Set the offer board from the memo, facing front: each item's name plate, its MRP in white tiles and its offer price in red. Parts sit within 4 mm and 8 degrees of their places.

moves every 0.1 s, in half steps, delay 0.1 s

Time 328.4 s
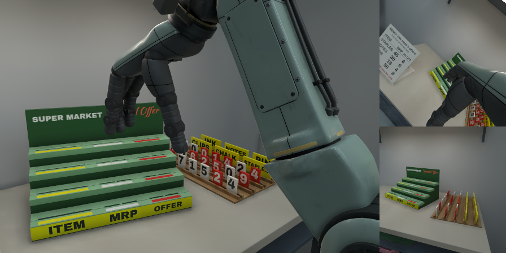C516 R481531358500600500420500560115t519487648i527625649m505626650r484626645e544543309

hold
Rm500498500
Ri497500500m500477498r500488501
Ri495500500m501448482r500451492
Ri493500499m502437455r502431465
Rm502456451r503443438
Rm502482466r504475446
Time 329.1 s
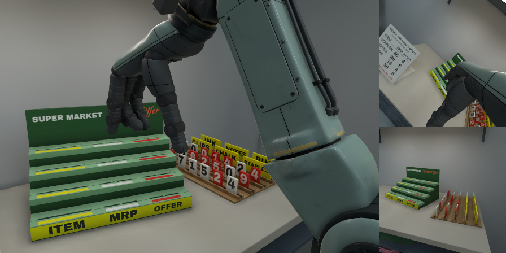C516 R481531358500600500420500560091t519487648i522623649m506571628r483574634e544543309

Rr501495472
Rm500498492r500500492
Rm500500494
Rm500500496 B500500498
B501500492
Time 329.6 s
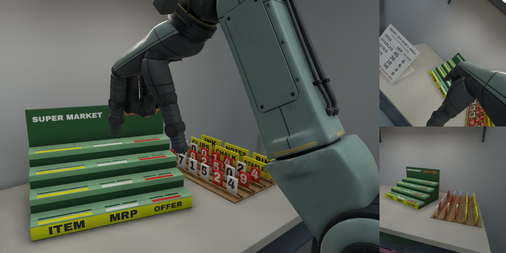C516 R481531358500600500420500560081t520487647i520621650m508552591r487549580e544543309

B501500483
B502500474
B502500466
R503500502 B503500459
B503500453
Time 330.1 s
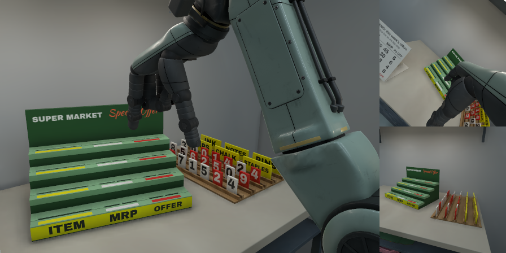C516 R487531367500600500425500566081t520487647i520621650m508553589r487549580e547543313

B504500448
B504500444
R499500502 B504500440
B504500437
B505500435
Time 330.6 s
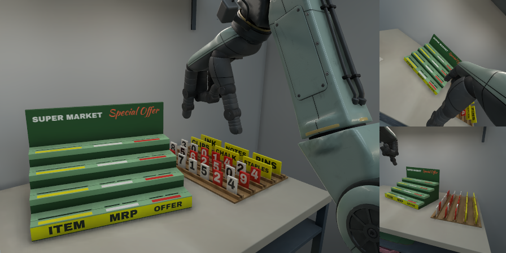C516 R509531388500600500440500580081t520487647i520621650m508553589r487549580e557543323

B505500435
B505500435
B504500437
B504500440
B504500444
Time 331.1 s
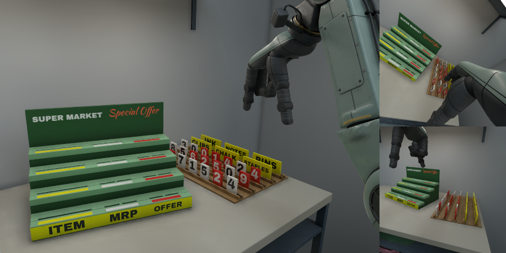C516 R544531408500600500464500593081t520487647i520621650m508553589r487549580e573543333

B504500448
B503500454
B503500461
B502500468
B502500475
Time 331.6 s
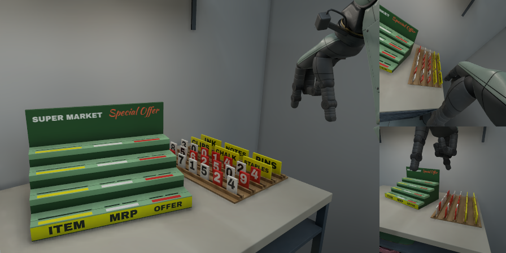C516 R568531416500600500480500598081t520487647i520621650m508553589r487549580e582543336

R498500498 B501500483
R496500499 B501500492
B504500498
B513500501
B525500500
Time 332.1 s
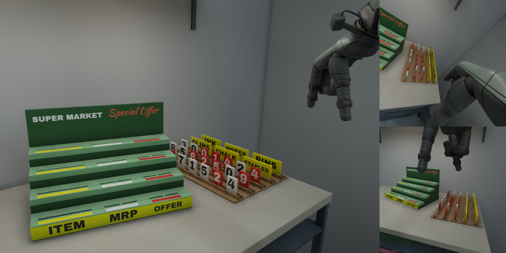C516 R575531418500600500485500599081t520487647i520621650m508553589r487549580e585543339

B537500500
B546500499
B551500499
B553500499
B552500499
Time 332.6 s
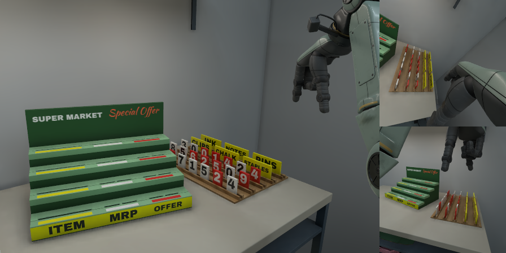C516 R572531439500600500485500599081t520487647i520621650m508552589r487549580e582543358

B548500499
B541500499
B531500500
B519500500
B507500501
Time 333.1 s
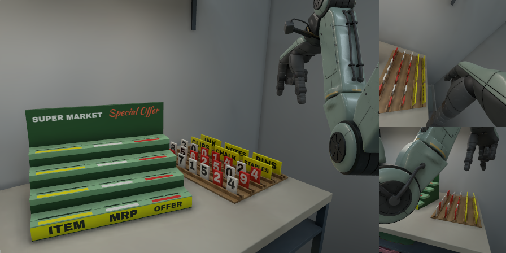C516 R569532463500600500485500599081t520487647i520621650m508552589r487549580e579543383

B503500510
B505500525
B509500539
R495504507 B511500547
B513500550
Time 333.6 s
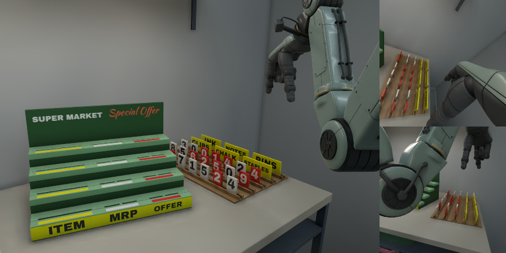C516 R559531465500600500479500598081t520487647i520621650m508552589r487549580e574543386

B512500547
B509500538
B506500524
B502500509
R504500502
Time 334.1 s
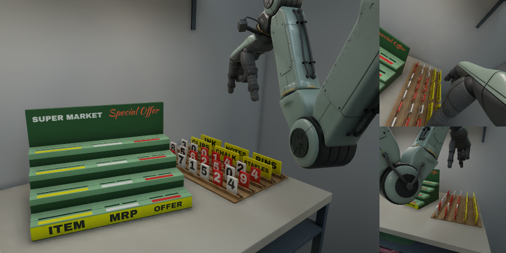C516 R535531465500600500464500593081t520487647i520621650m508552589r487549580e562543390

hold
hold
hold
hold
R497504510500506500500t500502500i500499500
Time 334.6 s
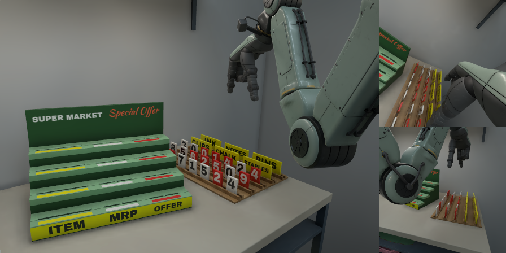C516 R535531465500600500464500593081t520487647i520621650m508552589r487549580e563543390

R496506522500512502500t500505501i500495500
R493510536500520504500t500508501i500493500
R493514548502528504500t500510501i500495499
R490516553502534504500t500510500i500496498
R488516557502536506500t500510500i500495499
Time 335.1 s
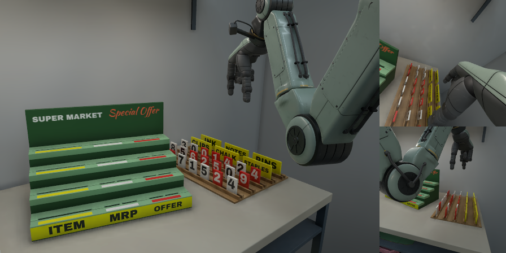C516 R534533473498600500479500598067t520496649i520611651m508552589r487549580e561542391

R488516557504534506500t500510500i500493500
R488516557504534504500t500511500i500491500
R488516557504536504500t500511500i500490500
R488518557504536504500t500510500i500489500
R488518557506536504500t500510500i500489500
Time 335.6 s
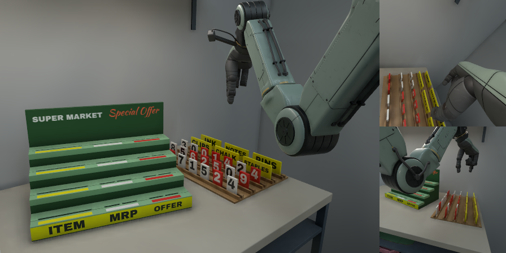C516 R530538489493600502512499599044t520513649i520599650m508552589r487549580e556539396

R488518557506536504500t500509500i500489500
R488516557506534504500t500509500i500489500
R488516557506534504500t500510500i501489500
R488518557506536504500t500510500i500494500
R486518557506536502500t500505500
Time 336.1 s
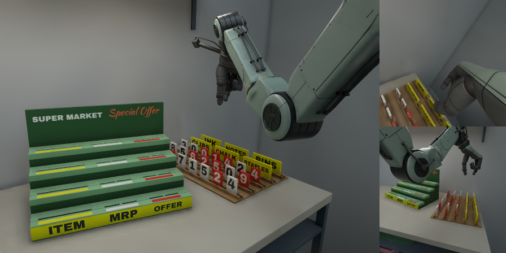C516 R527543505490599508544497590021t520527649i520582650m508552589r487549580e550533403

R486516557506536502500t500506498i501491498m500500499r500500499
R486514557506536502500t500501500i500498500m500500501r500499500
R488512557506534502500t500499500m500500501r500499500
R488512553508534503500t501506499i501495499m500500499r500500499
R486514549508530503500t500501500i500501500m500501500r500501500
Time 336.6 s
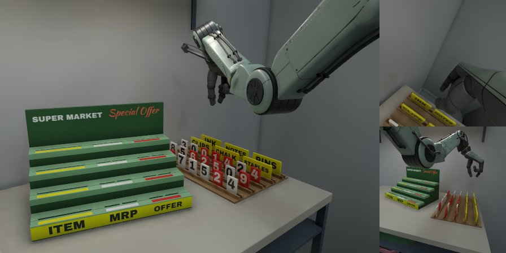C516 R523548521492598515572495569011t520534648i521576650m508552590r487548580e543521414

R487516543506526502500t500503499i500497499m500500499
R492520533504520500500t499498501i499504501m500500501r500500501
R497526520502514500500
R499522510
R500510504502502500500
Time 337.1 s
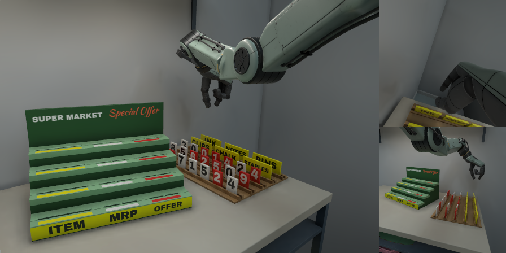C516 R521554532495598521585494552010t520536648i521576650m508553590r487548580e537506423

R500500500
hold
hold
R500504500
R500516500e500516500
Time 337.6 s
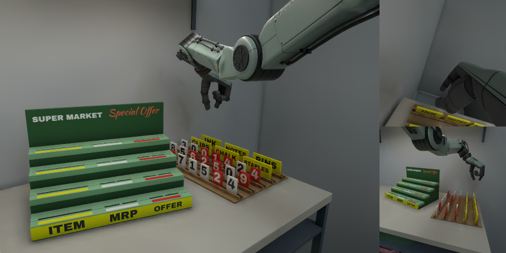C516 R521555532495598521586493551010t519535649i521577650m508553590r487548580e536506423

R500530500e500534500
R500544500e500544500
R500552500e500544500
R500550500e500542500
R500544500e500542500
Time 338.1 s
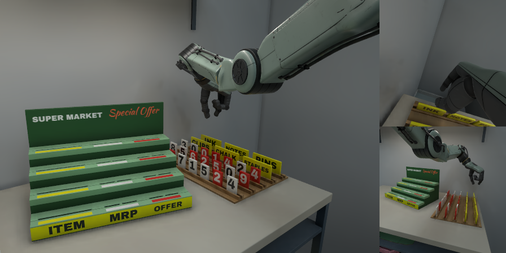C516 R521566532495598521586493551010t519535649i521577650m508553590r487548580e536517423

R500540500e500542500
R500540500e500542500
R500538500e500542500
R500538500e500542500
R500536500e500542500
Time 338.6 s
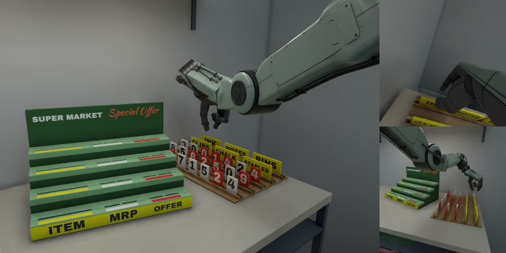C516 R521576532495598521586493551010t519535649i521577650m508553590r487548580e536526423

R500528500e500540500
R500514500
hold
hold
hold
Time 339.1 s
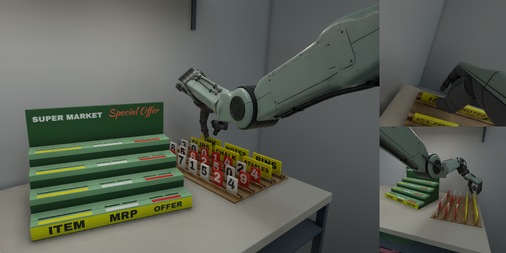C516 R521582532495598522586493551010t519535649i521577650m508553590r487548580e536533423

hold
R502502494
R503500490
R503500492
hold
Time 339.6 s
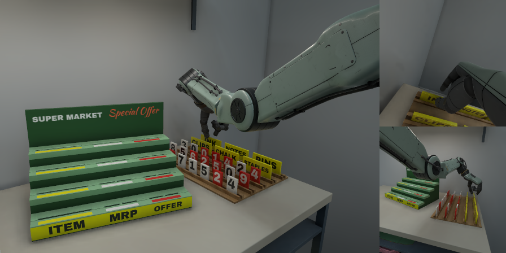C516 R521582531495598521586493551010t519535649i521577650m508553590r487548580e537535422

hold
hold
R500510502t500504500i501496500
R500518502t500506500i501494500
R500522500
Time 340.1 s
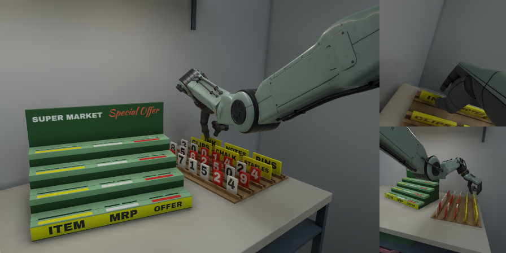C516 R521583531495598521586493551009t519536649i521576650m508553590r487548580e537535422

R500522500t500505500i500494500
R500518500t500504500i500495500
R500512500t500505500i501494500
R500506500t500505500i501494500
R500504500t500501499i501497499
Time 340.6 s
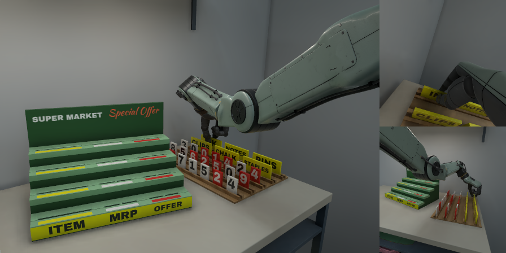C516 R521589531495598521586493551000t520544649i522567651m508553590r487548580e537535422

Rt500506498i501493497m500500498r500500498
Rt501512496i502488495m500499496r500500496
Rt502518494i502488494
R500500500i502490495m500500496r500500496
R498484498i502488494m500500496r500500497
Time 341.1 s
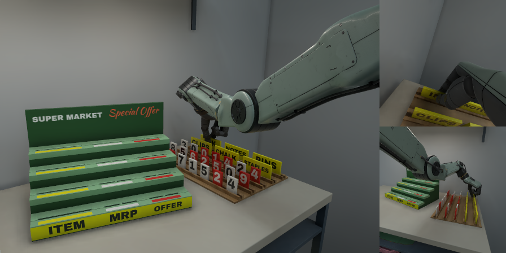C516 R521589531495598521586493551000t519544649i522563651m508552586r487548577e537535422

R496464494500498500500t502514495m500500496r500500497
R493450479500494500500i502485494m500500496r500500497
R492444465500490500500
R489446457500488500500m500500496r500501497
R484452449500486500500
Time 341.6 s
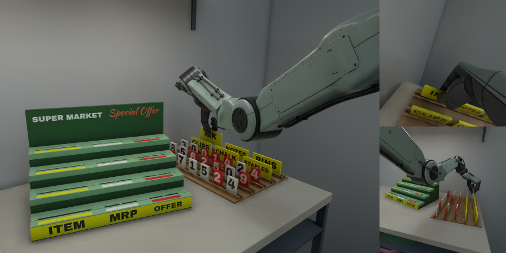C516 R520579527494597521584493554000t519547648i522566650m508552580r487549572e538541418

R480458440500484500500
R477458430502480500500m500501498r500501498
R474458420502478498500
R472458414500476498500
R468460412500476500500m500501499r499502499
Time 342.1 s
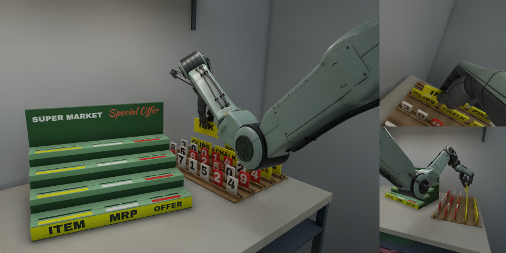C516 R514566509490597522573492568000t519547648i522566650m508553576r487550568e538553406

R466462409500476500500
R463464407500474498500
R459468407498474498500
R454474409498476500500
R450480410500476500500
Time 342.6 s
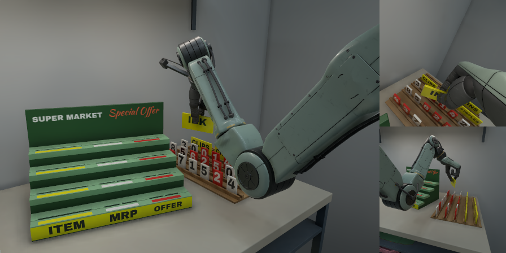C516 R504556484486597521555490583000t519547648i522566650m508554576r486552567e537562393

R446486412500474498500
R442490414498474498500
R440496414498476498500
R436502415500476500500t503512496
R434508417500476500500
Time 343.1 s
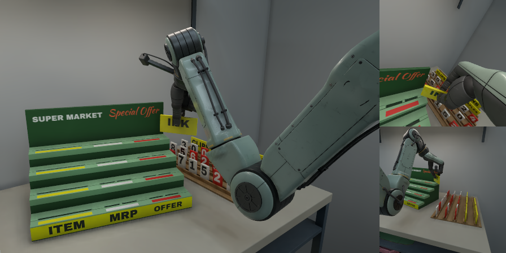C516 R489552459483597518534489593000t519547648i522566650m508554576r486552567e534566381

R431512421498478498500
R431518423498478498500
R429524425498478498500
R427526427500478498500
R427528429500478498500
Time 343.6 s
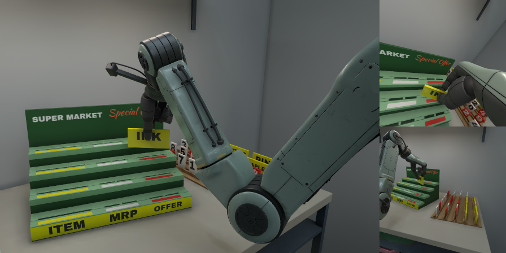C516 R470556437481597514514489598000t520546648i522566650m508554576r486552567e531569370

R429530431500478498500
R427530433500480498500
R427528433500480498500
R427528433500480498500
R426532435500480498500
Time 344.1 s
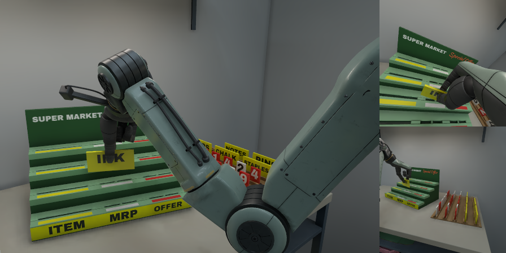C516 R450564418482598511494487599000t520546648i522566650m508554576r486552567e528569360

R430538437500480498500
R436546443500482500500
R453546459500486500500
R474542476500492500500
R489530491
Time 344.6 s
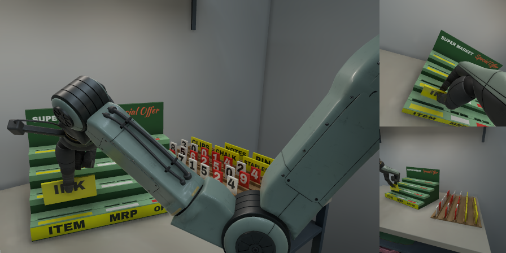C516 R432575401483598509477487596000t520546648i522566650m508554576r486552567e525569354

R498514498
hold
hold
hold
R500500500502498500500
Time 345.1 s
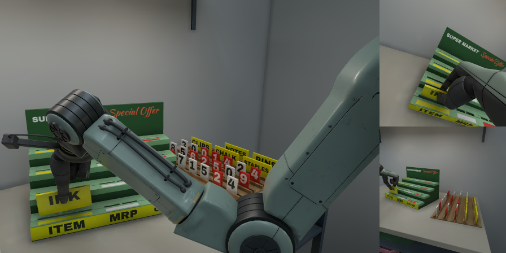C516 R431579400482598509476487596000t520546648i522566650m508554576r486552567e526570353

R500500496504494498500
R500500494504494498500
R500502498
R500506500
R502508500
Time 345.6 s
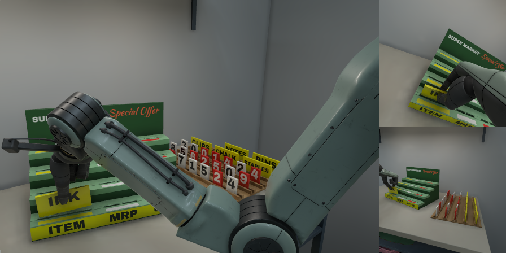C516 R431580399483598511472485595000t520546648i522566650m508554576r486552567e527570353

R500508500
R496508498
R494508498
R498508500
R502510500
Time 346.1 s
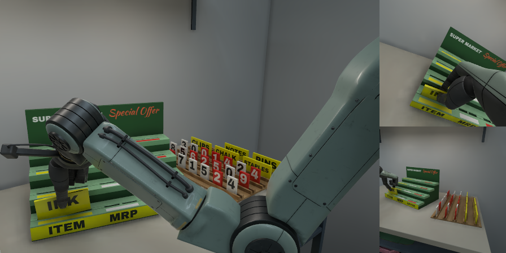C516 R430582399483598511472485595000t520546648i522566650m508554576r486552567e528570352

R504510502
R504510502
R504506502
hold
hold
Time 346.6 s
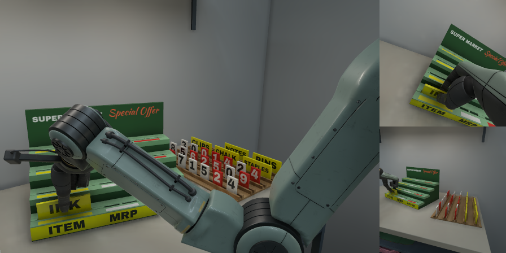C516 R431585399483598510472485595000t520546648i522565650m508554576r486552567e529571352

R502500498508500503500t503511497i502486495
R502500498514500505500t501505499i501494498
R502500496516500507500t499500500i500501500
R502500498514500507500t500500499
R500498498510500505500t500499500
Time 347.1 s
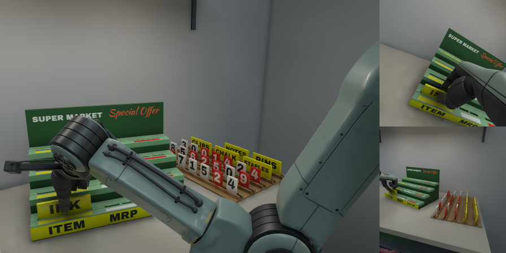C516 R431585399479596520473475593000t519545648i522567650m508554576r486552567e533573350

R500494498506500502500i500500499
R500488500t501498500i500502500
R504480502t501495500i499507500m500500502r500499502
R513468509498506502500t500491500i498510500r500498506
R529464516496512502500t500493500i499507500m500498508r500499506
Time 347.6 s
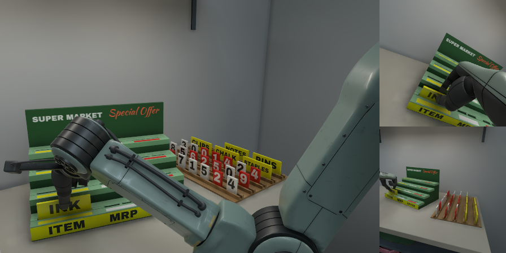C516 R432581399477595523474471592003t520540648i521571650m508554577r486551569e534573350

R552472530496520502500t500497500m500496507r500499507
R571484541494528504500m500499508r501499506
R583492550492534505500m500501506r501498505
R585496552492534505500
R583498552494534506500
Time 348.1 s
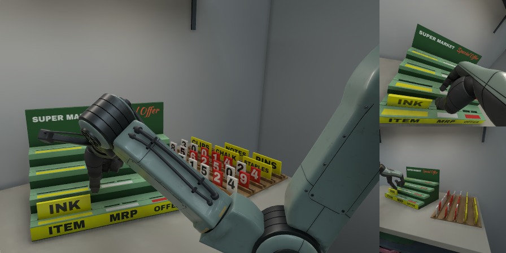C516 R449575410478595522498477597010t520536648i521577650m508552588r487549579e537574352

R580498554494536506500m500500501r500500501
R582500554495536508500
R582502554495534508500
R582500554496534506500
R580502554496534506500
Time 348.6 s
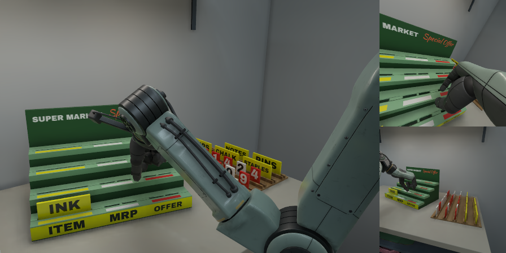C516 R472575425478595524531484594010t520536648i521577650m508552589r487548580e544576355

R578504556497536508500
R578504560497536508500
R578504562497534508500
R576506566499534508500
R571506569501534508500
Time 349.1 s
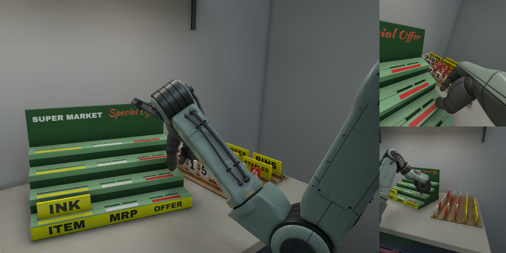C516 R494576441479594527561491579010t520536648i521577650m508552589r487548580e548577360

R567506571501534510500
R563510571501532508500
R556516564502528506500
R537524545502520504500
R518526523502512502500
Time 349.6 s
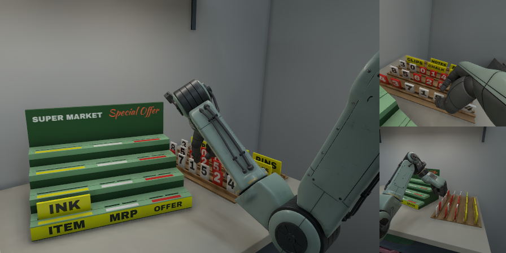C516 R511580460480592534582497557010t520536648i521577650m508552589r487548580e551576368

R505516508
hold
hold
R500510500t499501500i500498500
R500518500t499504500i500495500
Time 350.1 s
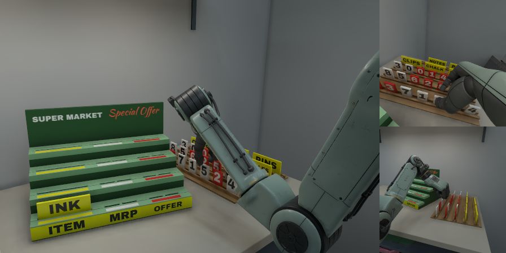C516 R512582462481592535583497555010t520536648i521577650m508552589r487548580e551576368

R500520498
R500518498t500504500i501495500
R500514500t500504500i500495500
R500512500t500504500i500495500
Rt500504500i501494500
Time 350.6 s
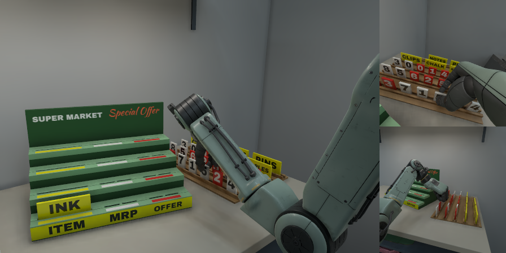C516 R512587461481592535583497555000t519542649i521569650m508552589r487548580e553577366

R500502500t500504500i501494500
Rt500504500
Rt501504499i501494498r500500499
Rt501510496i502489495m500500497r500500496
R500498500t502515494i503485493m500500496
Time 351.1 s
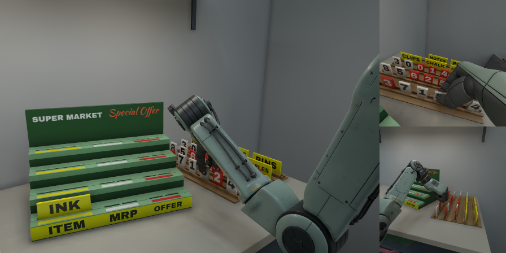C516 R512588461481592535583497555000t520544649i522565651m508552589r487549579e553577366

R498484498500498500500m500500496r500500496
R493468491500494500500i502485494m500500496r500500497
R483456479500484500500m500500496r500500497
R474450466500474500500m500500496r500500497
R467452458502468498500m500500496r500501497
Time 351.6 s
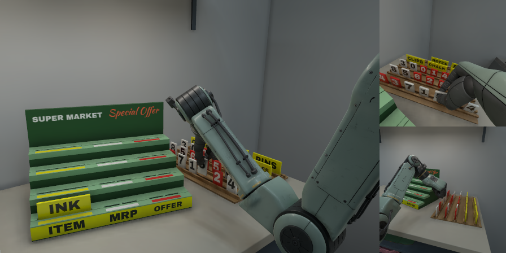C516 R509580458478592533578497562000t519545648i522565650m508552582r487549573e552577366

R463456455502466498500
R461460453500466500500m500500497r500501497
R459466453500464500500
R455472453502464500500m500501498r500501498
R450480448502466500500
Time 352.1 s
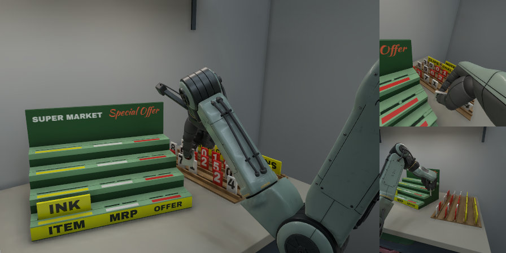C516 R498569445469592526553494584000t519545648i522565650m508553577r487550569e552578362

R446490446500466500500m500501499r499502499
R442496448500464500500
R440502448500464502500
R438508445500466502500
R436512447502466502500
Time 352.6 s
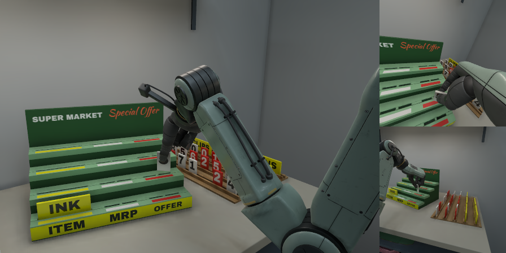C516 R482567429462591515523493597000t519545648i522565650m508554576r486552568e553579358

R433514449502464502500
R431516451500464500500
R431518455500466500500
R431526459500468502500
R438532466500470502500
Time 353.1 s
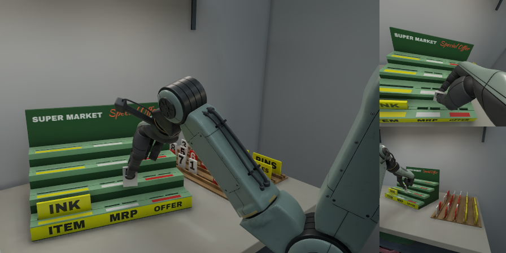C516 R463572415460591504490492599000t519545648i522565650m508554576r486552568e553579355

R460536477500480502500
R479534488500490502500
R492520497500496502500
R500506500
hold
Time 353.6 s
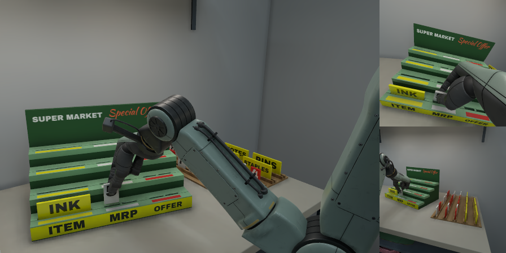C516 R455579410459591498477491597000t519545648i522565650m508554576r486552568e554579353

hold
hold
R500504502502498498500
R500508500502496498500
R500510500
R500510500
